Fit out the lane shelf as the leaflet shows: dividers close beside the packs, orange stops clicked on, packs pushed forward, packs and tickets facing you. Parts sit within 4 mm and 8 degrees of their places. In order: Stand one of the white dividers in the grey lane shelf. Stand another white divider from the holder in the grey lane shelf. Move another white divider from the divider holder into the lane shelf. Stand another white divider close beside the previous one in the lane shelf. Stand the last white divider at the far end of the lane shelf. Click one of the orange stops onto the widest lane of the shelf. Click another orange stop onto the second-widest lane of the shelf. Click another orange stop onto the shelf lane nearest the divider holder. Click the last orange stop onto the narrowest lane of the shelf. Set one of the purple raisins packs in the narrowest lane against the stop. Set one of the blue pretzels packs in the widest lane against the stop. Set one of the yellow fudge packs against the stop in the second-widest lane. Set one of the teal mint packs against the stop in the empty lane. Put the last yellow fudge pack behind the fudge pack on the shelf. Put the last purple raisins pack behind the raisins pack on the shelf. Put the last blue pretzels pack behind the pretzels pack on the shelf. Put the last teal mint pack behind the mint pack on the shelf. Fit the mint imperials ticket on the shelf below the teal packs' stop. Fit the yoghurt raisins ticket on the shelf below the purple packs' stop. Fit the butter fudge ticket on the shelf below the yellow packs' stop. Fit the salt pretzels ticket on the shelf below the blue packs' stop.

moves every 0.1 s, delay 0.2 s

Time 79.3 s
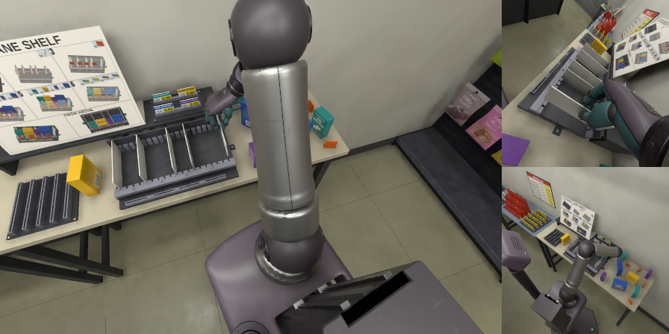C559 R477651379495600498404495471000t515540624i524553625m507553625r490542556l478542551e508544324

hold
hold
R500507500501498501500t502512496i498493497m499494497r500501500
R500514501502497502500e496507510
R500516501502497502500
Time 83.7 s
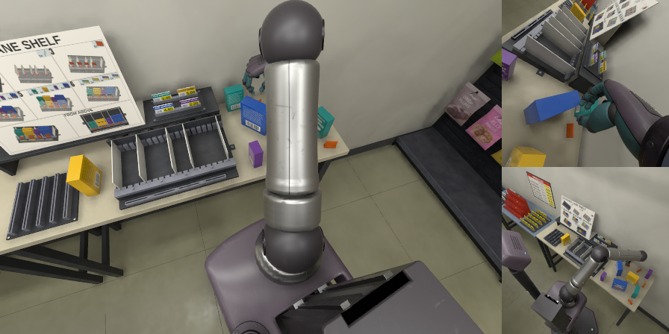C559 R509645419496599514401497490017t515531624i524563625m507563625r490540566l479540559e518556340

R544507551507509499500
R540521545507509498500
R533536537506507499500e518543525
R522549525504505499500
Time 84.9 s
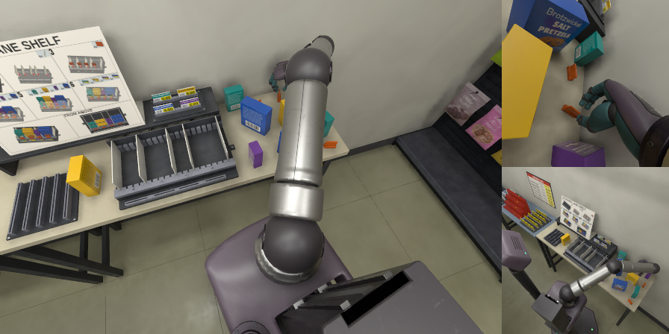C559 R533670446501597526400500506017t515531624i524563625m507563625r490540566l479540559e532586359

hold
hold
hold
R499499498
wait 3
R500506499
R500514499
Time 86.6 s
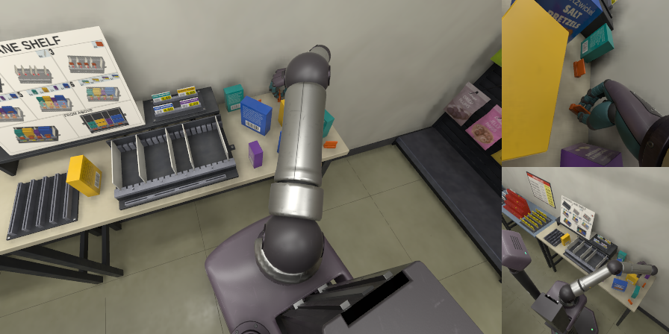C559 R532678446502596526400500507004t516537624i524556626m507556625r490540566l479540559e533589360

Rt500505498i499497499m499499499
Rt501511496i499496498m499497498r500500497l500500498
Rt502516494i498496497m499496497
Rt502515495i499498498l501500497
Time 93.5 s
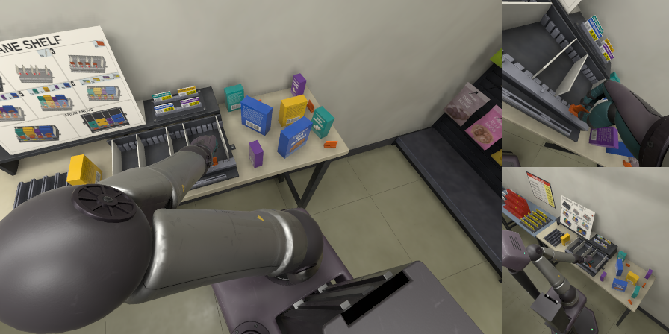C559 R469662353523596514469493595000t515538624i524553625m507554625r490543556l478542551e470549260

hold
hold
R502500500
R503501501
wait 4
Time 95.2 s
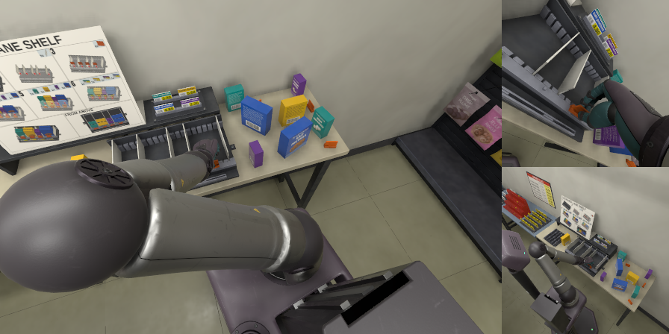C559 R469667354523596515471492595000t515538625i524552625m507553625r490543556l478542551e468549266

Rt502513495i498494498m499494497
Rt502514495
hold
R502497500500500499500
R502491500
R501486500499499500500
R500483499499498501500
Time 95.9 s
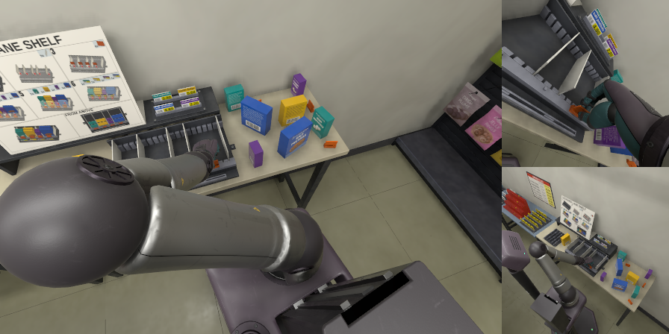C559 R469667354523596515471492595000t515538624i523552625m506553625r490543556l478542551e468549266

hold
R501494499t502512496i499494498
Rt502510497i499495498m500495498
hold
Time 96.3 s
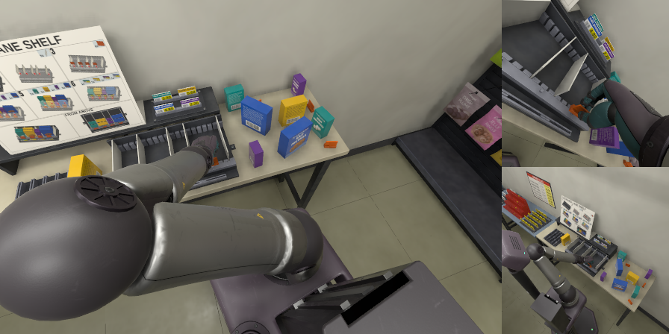C559 R469662353523596514469493595000t515539624i523553626m506553625r490543556l478542550e470549261

hold
R502505500
R503510500500499502500
R503512501
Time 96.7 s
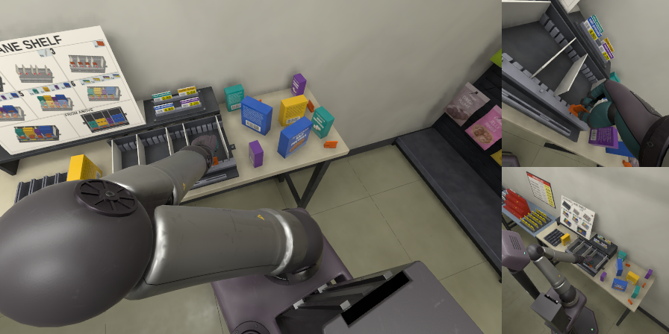C559 R469662353523596515469493595000t516538624i523553626m506553625r490543556l478542551e470549261

R502510501501499502500
R501509500501500501500
R500508499
hold
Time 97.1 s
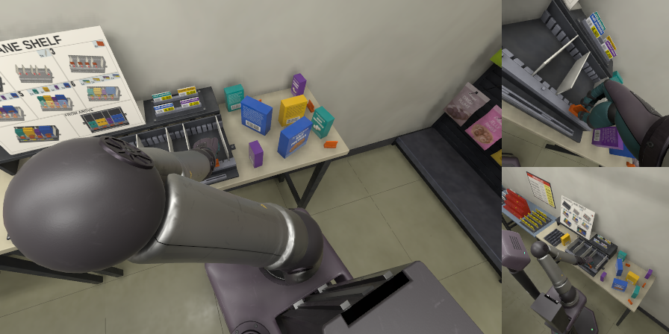C559 R469666354521597515468492595000t516538624i523553626m506553625r490543556l478542550e472546269

hold
Rt501512496
Rt501513495i499494498m499494497
Rt502514495
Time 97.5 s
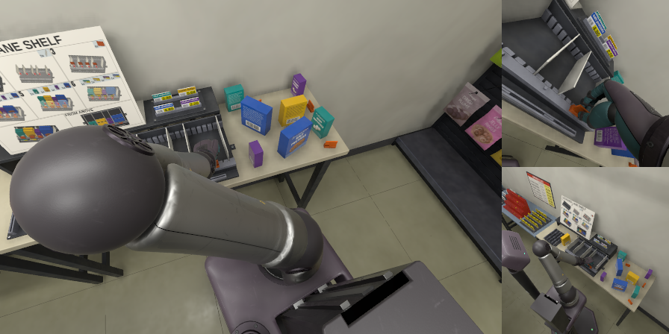C559 R469667354521597516469491595000t515538624i523553625m506553625r490543556l478542551e472546272

R501503500t502517494i499492497m499493496
R501505500t503522492i498490496m500491495
R501508500t503523491m500490495
R501511499
R501513499t502522491i497490496
Rm498491496
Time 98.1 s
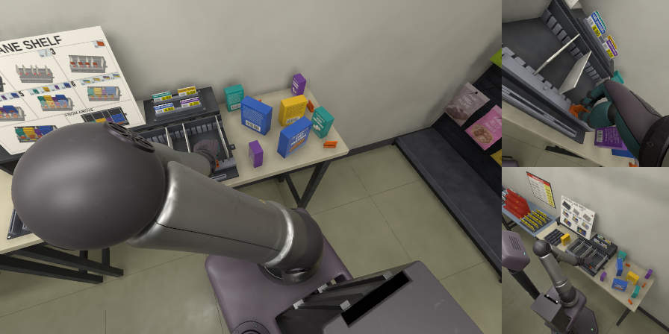C559 R469668354521597516469491595000t515538624i524552625m507552624r490543556l478542551e471546273

hold
hold
hold
R502509500
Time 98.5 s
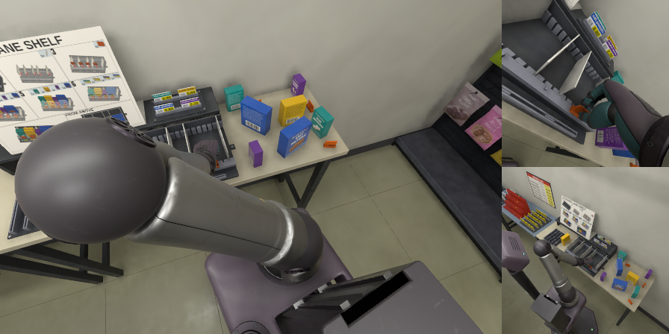C559 R469668354520597516469490595000t514538624i522551625m506552625r490543556l478542550e471546274

R502506500
R502502500
R502500500t502517494i499492497m500493497
R502499500t501506498i500497499m500498499
R502499500t500499500i500501500m500501500
Rt499497500i499503500m500503500
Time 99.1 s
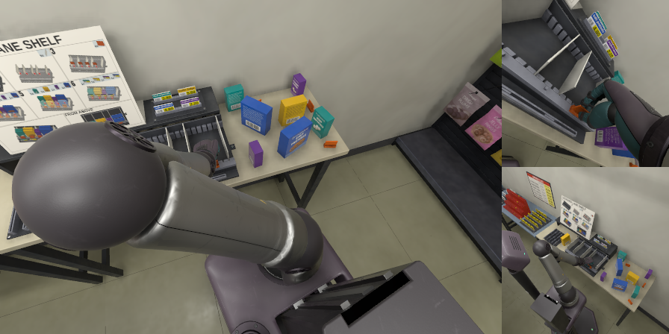C559 R469667354520597516469491595000t514538624i523552625m506552625r490543556l478542551e472546272

R502499500t499495500i500506500m500505500
Rt500492500i501513501m500510500r500498504l500498504
R501499500t500495500i501509500m500508500r500499504l500499503
Rt501498500i500505500m500505500r500498507l501498506
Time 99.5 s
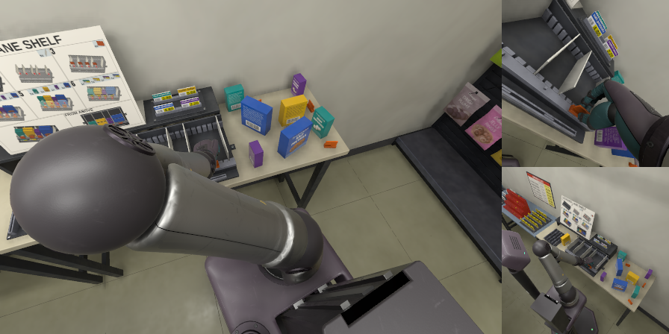C559 R469667354521597515468492595005t514535625i523555625m506555625r490543556l478542551e472546272

R501498500i500500499m500501500l500499503
R501490500i500499500r500500504l500500503
R502479502r500500502l500500502
R504468511499499501500r500500502
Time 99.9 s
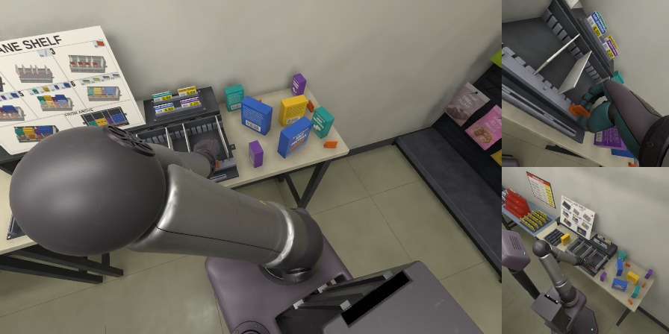C559 R469667354521597515468492595018t515530625i523563625m506563625r490540562l479540556e472546271

R506463523499498501500r500500502
R509471537498498502500r500500502l500500501
R511483545498497502500
R512492549498497502500
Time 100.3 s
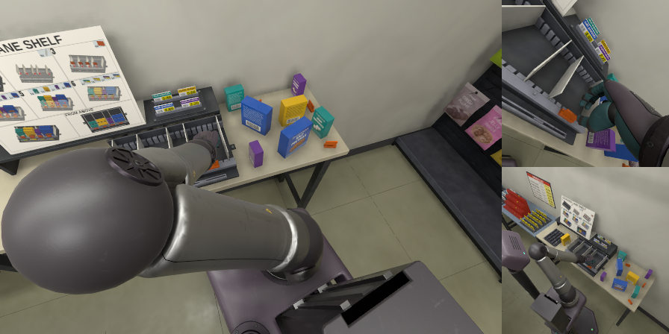C559 R470658357520597515468492594017t515531625i523563626m506563625r490540565l478540558e476544266

R512495550499497503500
R511495548499497503500l501499501
R511495549499497503500
R512494551499497503500
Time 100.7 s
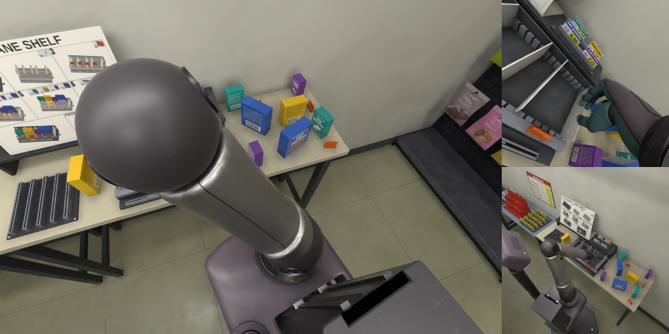C559 R473654373518598513465494593017t515531625i523563626m506563625r490540566l478540559e485538283

R514494553499497503500
R516494557498497503500
R518494561498496504500e529510550
R523493563497495504500e532513550
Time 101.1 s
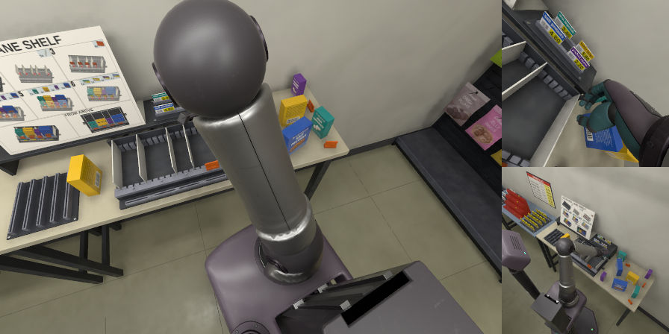C559 R477652390514598512461495592017t515531625i523563626m506563625r490540566l479539560e494537301

R529492562497495505500
R538491557496494505500
R546491552495493506500
R552491547495492506500
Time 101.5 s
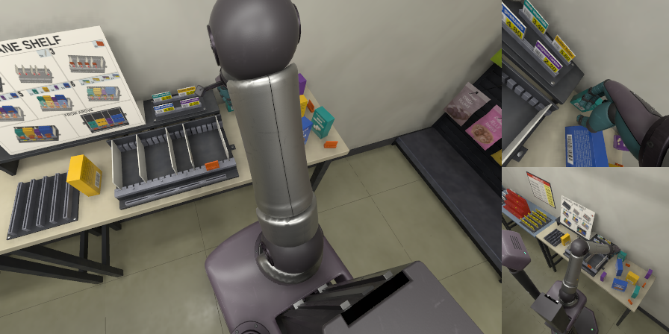C559 R483651411510599508456497590017t515531625i523563626m506563625r490540566l479539560e504541318

R553495543495493506500
R545514533496494505500
R533535523497496503500
R518551512498497502500
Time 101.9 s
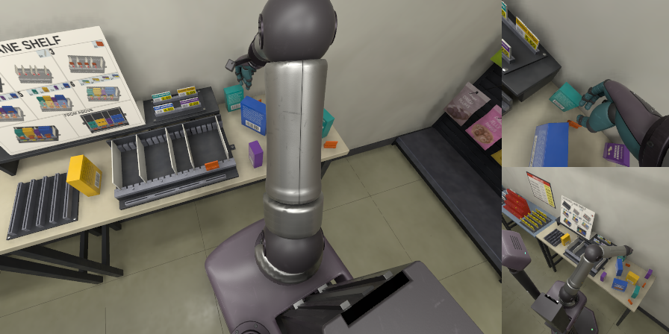C559 R499648428503600503449499586017t515531625i523563626m506563625r490540566l479539560e518548331

R507553505e514529527
R501545500e509523520
R500533498
R500518498
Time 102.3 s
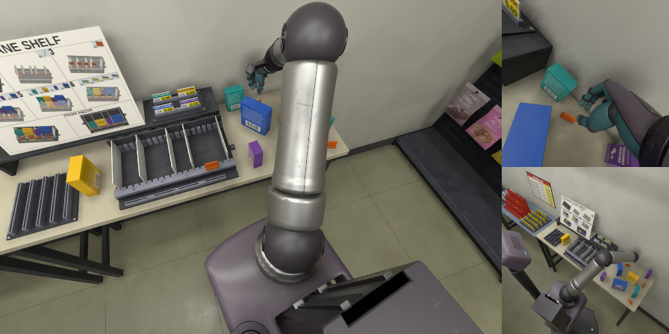C559 R507662434500600499445501584017t515531625i523563626m506563625r490540566l479539560e527558342

hold
R500501499
hold
hold
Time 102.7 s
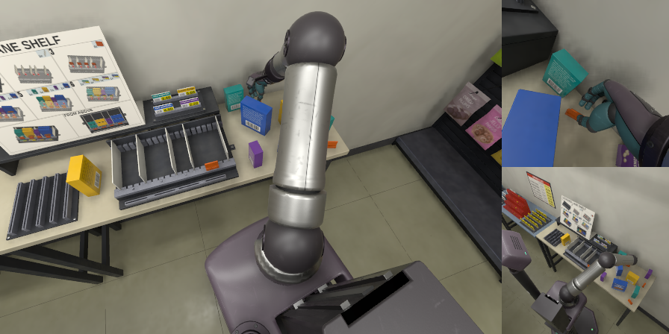C559 R507671434500600499445500584017t515531625i523563626m506563625r490540566l479539560e528562346

hold
hold
R499499498
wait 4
R500506499
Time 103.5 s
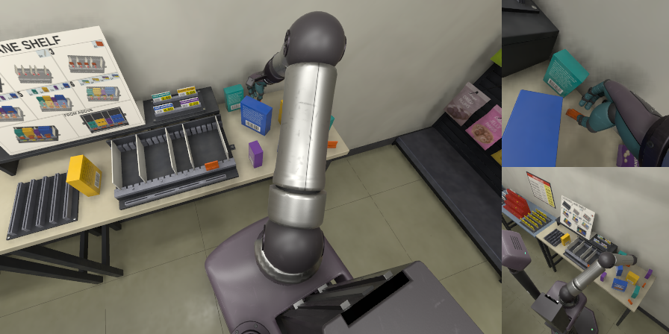C559 R507671434500600500445500584017t515531625i523563626m506563625r490540566l479539560e528562346

R501514499501501500500
R502519499
R502519499t500506500i500494500m500495500
R501512499
R501507499t500506500i500494500m500495500
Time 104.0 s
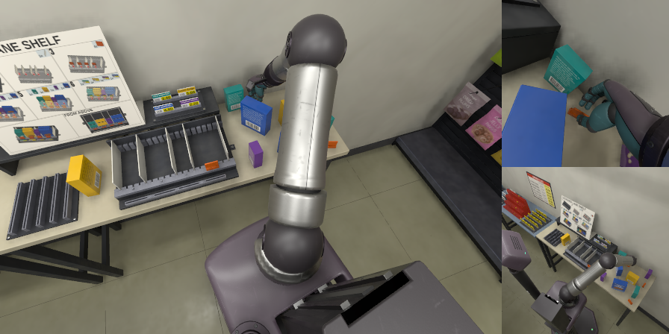C559 R507675434500600500446500584017t515531625i523563626m506563625r490540566l479539560e530564347

Rt500505500i500494500m500495500
Rt500505500i500494500m500495500
Rt500506499i500494499m500495500
Rt500504498i499497498m500499499
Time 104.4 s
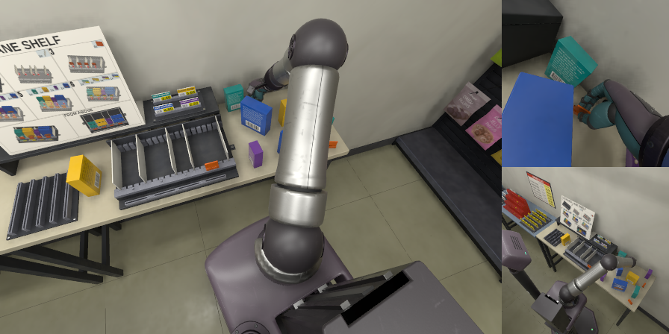C559 R508678434500600500446500584005t515537625i524556626m506557625r490540566l479539560e531566348

Rt501509497i499496498m500497498r500500498l500500499
Rt502514495i498495498m499495497r500500497l501500497
Rt502514495i499494498m499494497
Ri498493497m499493496r500500497l501500497
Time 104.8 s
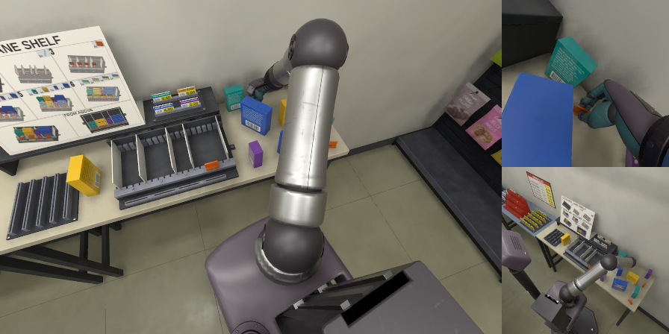C559 R508678434500600500446500584002t515538625i524553626m506556626r490540566l479539559e531566348

Rr500500497l501500497
R500498499m500492496
R500490499r500500497l500500498
R500479499l500500498
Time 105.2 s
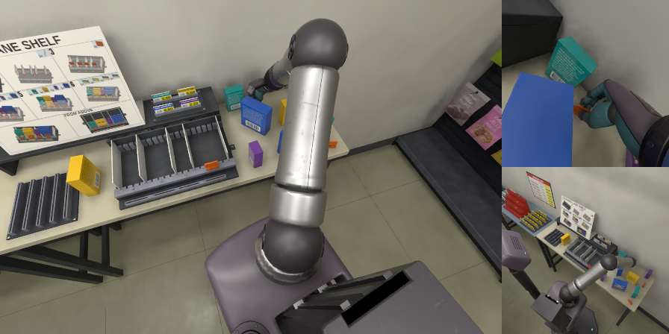C559 R508678434500600500446500584000t515539624i524553625m506556625r490540562l479539556e531566348

R500464499
R500452499i499493498r500501497l500501498
R500441499
R498437497
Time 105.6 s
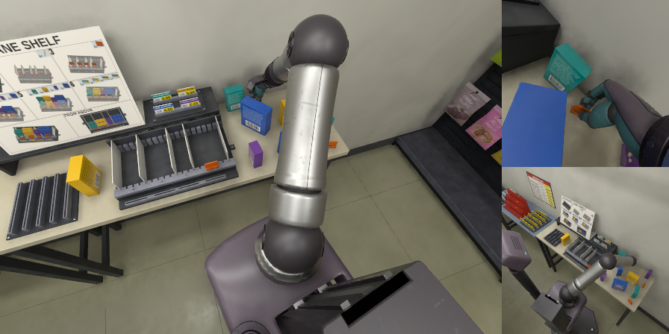C559 R508673434500600500446500584000t515539624i523553625m506556626r490540559l479539553e530563346

R490442487500501500500
R480452474500502500500r499501499l500501499
R469470461500503500500
R462484453500504500500
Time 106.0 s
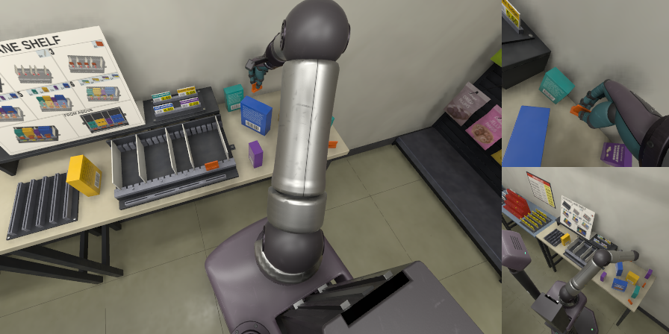C559 R507653433500600501446499584000t515539624i524553626m507556626r491541557l479540552e525553337

R458495448500504500500r500502499l500501500
R457498447501504501500
R457499447501504501500
R457499447501504501500
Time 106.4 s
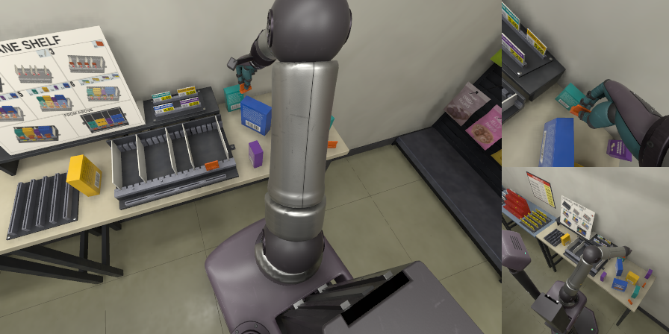C559 R495645419500600501450499586000t515539624i524553626m507556626r490542556l478541551e518543324

R458499447500504500500
R458499447500504500500
R459498448501504500500
R459498450501503501500
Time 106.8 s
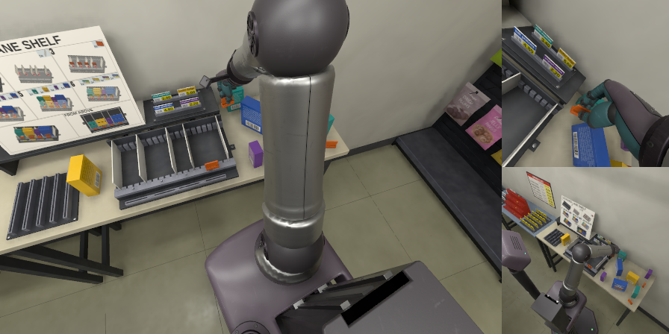C559 R480645401499600502454497589000t515539624i524553626m507556626r490543556l478542551e513537311

R463498454501503501500
R466499458500503500500e476498465
R468499461500503500500e477499465
R469499461500503500500e478501465
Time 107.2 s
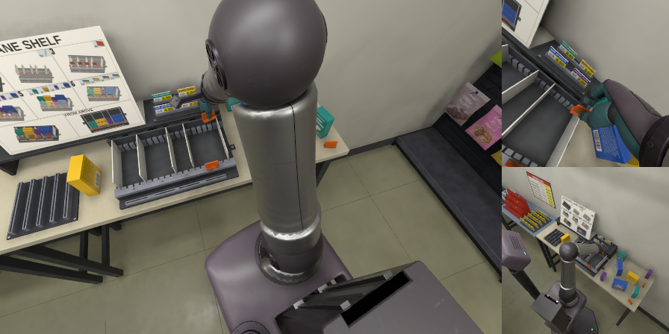C559 R466644384498600504458496591000t515539624i524553626m507556626r490543556l478542551e504534298

R469499462e478502463
R468499460500503500500m499491495e478504461
R466499457501503501500e479507457
R463498454501504501500e479509452
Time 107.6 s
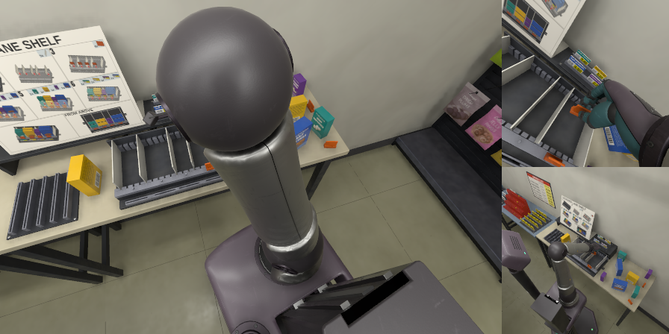C559 R455644371499600504461496592000t515539624i524553626m507556626r490543556l478542551e496534286

R461498451501504501500e479513447
R459500449501504500500e478516446
R460509451501503500500e475521450
R466521457501503500500
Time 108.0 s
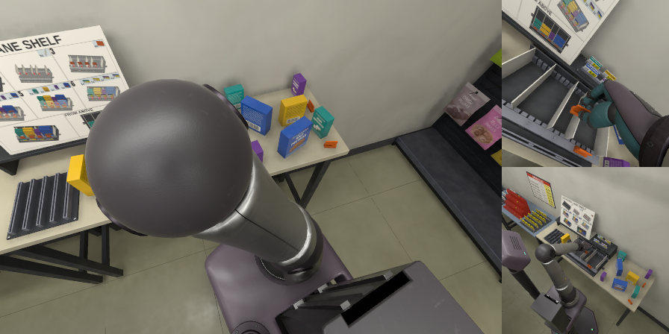C559 R442644356498600505465495594000t515539624i524553626m506556625r490543556l478542551e489537270

R478536472
R489544485
R498541496
R501531499499500501500
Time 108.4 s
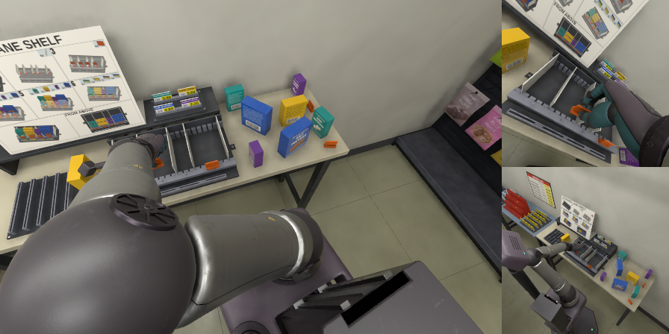C559 R430650341499600507469493595000t515539624i524553626m506556625r490543556l478542551e479545255

R502517500t503512496
hold
hold
hold
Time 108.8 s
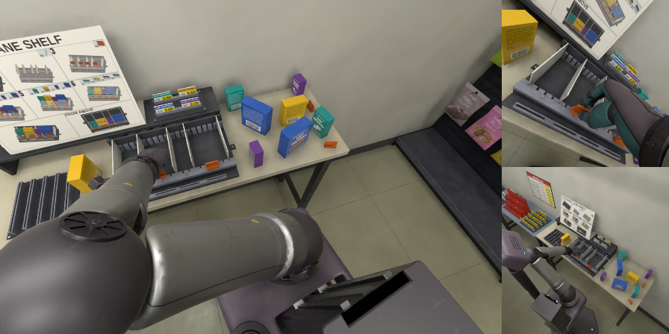C559 R429662340498600506469494595000t515539624i524553626m506556625r490543556l478542551e471551255

hold
hold
hold
R502499501
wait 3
R501500500
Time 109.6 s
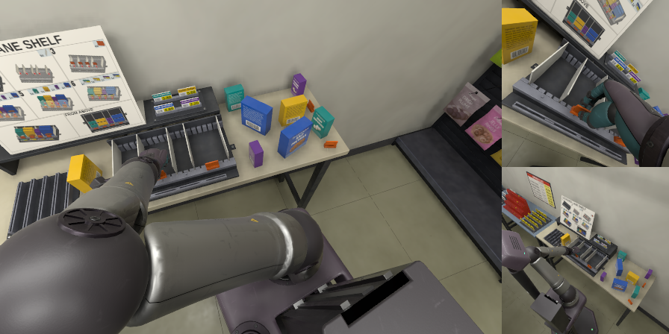C559 R429662340498600506469494595000t515539624i524553626m506556625r490543556l478542551e470551256

R502504500500502501500
R502509501501503502500
R502512501501503502500
R502511500
R502510500500501501500
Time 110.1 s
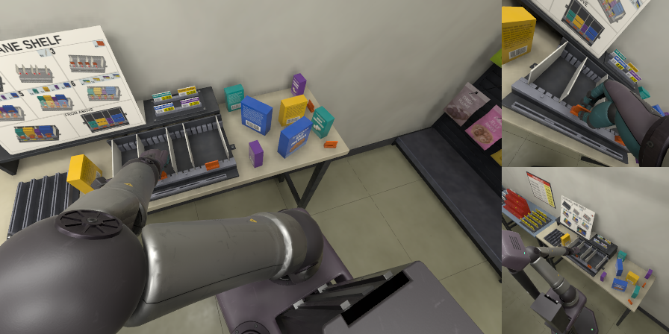C559 R429663340497600506471493595000t515539624i524553626m506556625r490543556l478542551e469552255

R502509500
R501506500
hold
hold
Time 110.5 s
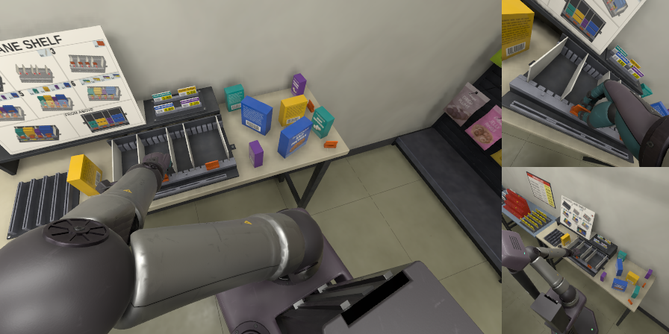C559 R429667340496600507473493596000t516539624i524553626m506554624r490543556l478542551e466555255

R501505500t502515495i498492496
R501508500t503520492i497489495m499491495
R501511500
R501513501
R502513501t502521491m500492497
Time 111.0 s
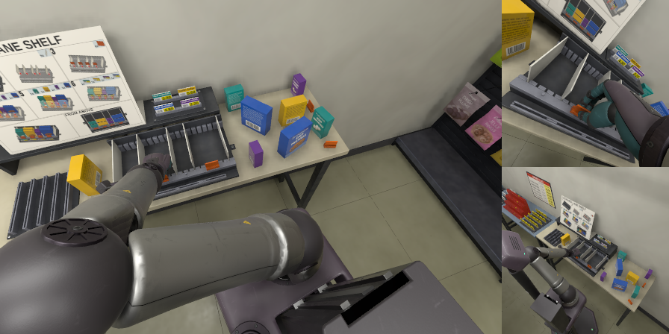C559 R429668341496600507473492596000t516539624i524553625m506553624r490543556l478542551e465555255

hold
hold
R501509501
R501506501
R501503501
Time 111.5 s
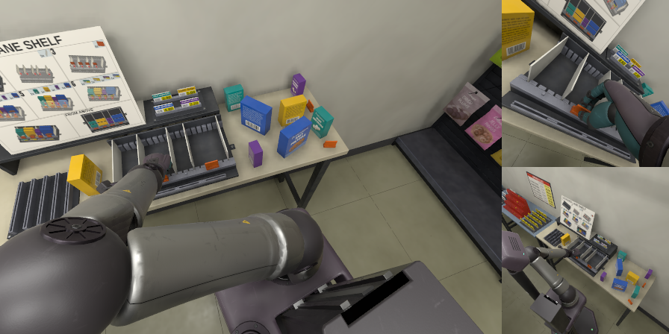C559 R429668341495600507473492596000t516539624i524553625m506553623r490543556l478542551e464555256

R501500501t501516494i498492497m500494498
R502499501t500506498i499497499m500498499
R502498501t500499500i500501500m500501500
Rt500497500i500503500m500503500
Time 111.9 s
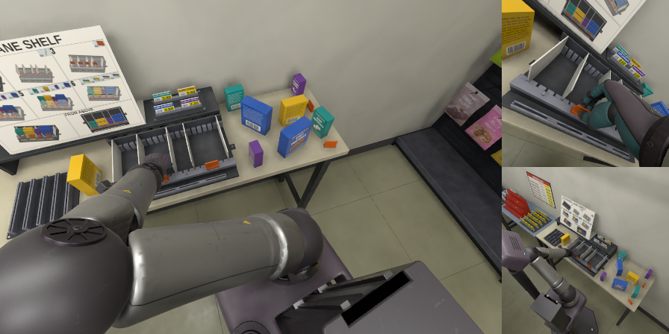C559 R429668341496600506473493596000t516539624i524553625m506553624r490543556l478542551e465555255

Rt500495500i500506500m500505500
R501499500t499493500i500509500m500508501r500498503l500498504
Rm500506501r500499503l500499503
Rt500497500m500504501r500498506l501498506
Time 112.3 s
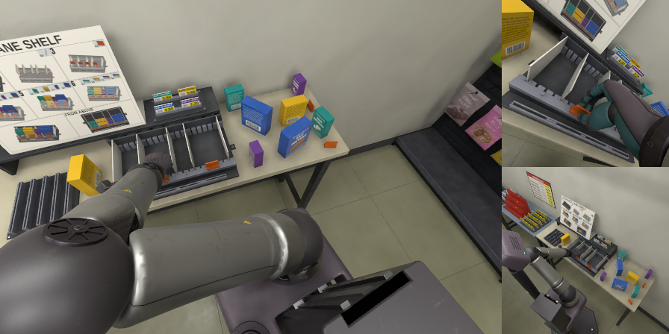C559 R430667341496600507473493596007t516535624i524557625m506557624r490543556l478542551e466555255

Rr500499503l501500503
Ri499500500l500500503
R501494500r500500502l500500502
R502485501
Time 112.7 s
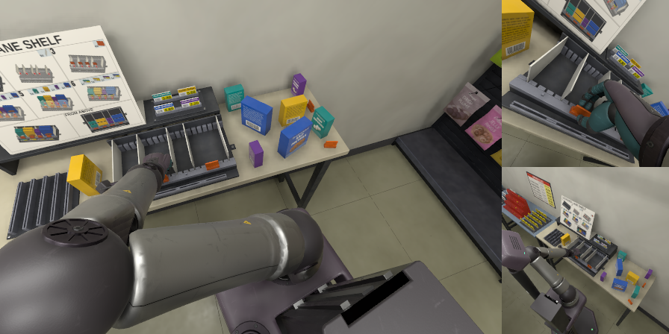C559 R429667341496600507473493596017t515531624i524563626m506562625r490541561l479540556e466555255

R505471504500502500500r500500502
R510458509500504500500r500500502l500500501
R519455519500507500500r500500502
R530461531499510500500r500500502
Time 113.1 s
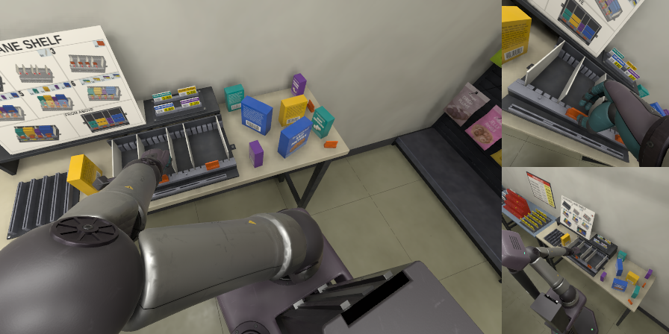C559 R430661341496600507474493596017t515531624i523563625m506562625r490541563l478540558e469552254

R540474542499513500500
R545486548499515500500r500499501l501499501
R547494550500516499500
R548497551500516499500
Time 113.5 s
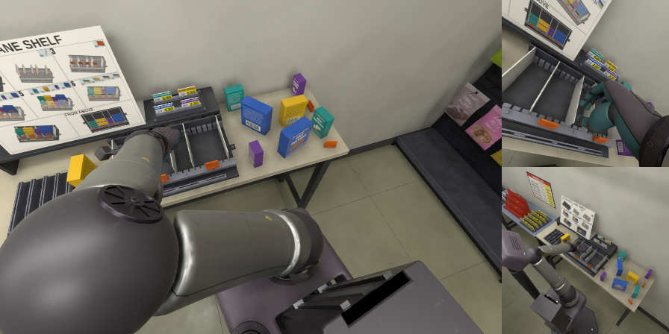C559 R440649352497600506486493599017t515531624i523563625m506562625r490541565l478540559e477545258

R548498551500516499500
R548499551499516500500
R548499550499516500500
R549498550499517500500
